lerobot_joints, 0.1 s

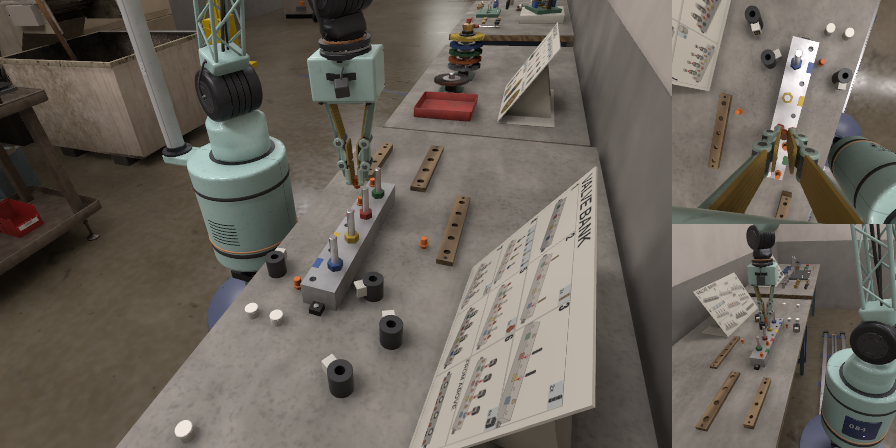R joints 116 13 132 4 35 54, -180 -452 173, 3 -2 -100, -12 99 -3, 13. Torso joints 37. Base. Camera -866 -736 582, 72 36 -59, 40 -91 -7
{"j1.pos": 116.4, "j2.pos": 12.9, "j3.pos": 131.9, "j4.pos": 3.8, "j5.pos": 34.9, "j6.pos": 53.6, "grip.pos": 7, "t1.pos": 37.3, "forward.pos": 0.0, "left.pos": 0.0, "turn_left.pos": 0.0}

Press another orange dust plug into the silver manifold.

{"j1.pos": 118.4, "j2.pos": 16.2, "j3.pos": 134.3, "j4.pos": 0.2, "j5.pos": 29.4, "j6.pos": 58.0, "grip.pos": 0, "t1.pos": 37.2, "forward.pos": 0.0, "left.pos": 0.1, "turn_left.pos": 0.0}
